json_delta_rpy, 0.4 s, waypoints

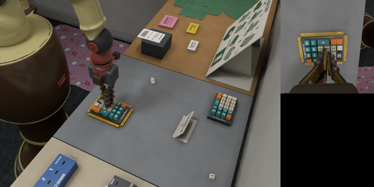R 419 -51 48, 0 0 -100, -98 17 0, 0. Base. Camera 708 -622 779, -18 65 -74, 96 27 0

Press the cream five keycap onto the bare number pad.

{"arm": {"position": {"x": 0.2, "y": -0.3, "z": 2.3}, "rotation": {"roll": 0.0, "pitch": 0.1, "yaw": 0.0}, "grip": 0.05}, "base": {"forward": -0.1, "left": -0.2, "turn_left": 0.0}}
